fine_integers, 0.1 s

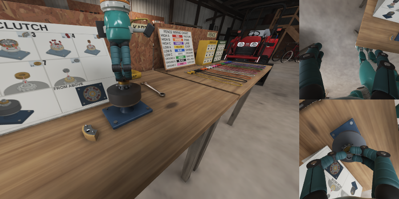R 418 -218 119, 0 -1 -100, -81 59 -1, 8, tips 0 -15 129, 12 9 130, -12 13 131. L 445 356 426, 0 0 -100, 0 -100 0, 126, tips 0 75 145, 12 -74 147, -12 -74 147. Base. Head -46 30. Camera 171 -65 210, 60 -62 -50, -72 -70 0
41787,-21804,11898,14282,-27948,146,846,0,-1464,12947,1152,885,12952,-1151,1299,13142,44497,35553,42566,31372,4,40,12610,0,7514,14544,1152,-7408,14653,-1151,-7408,14653,0,0,0,-8007,5187

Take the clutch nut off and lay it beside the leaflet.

42074,-21807,11898,20322,-23948,153,0,0,-1064,12847,1152,912,12969,-1152,808,12918,44516,35533,42558,31372,5,40,12610,0,7514,14544,1152,-7408,14653,-1151,-7408,14653,-13,2,-1,-8002,5185
